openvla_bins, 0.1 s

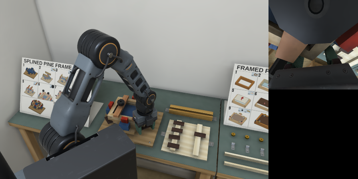R 49 173 1085, 3 79 61, 89 -30 34, 55. Base. Camera 882, -4 -79 -61

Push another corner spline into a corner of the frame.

128 128 128 128 128 128 179 128 128 128
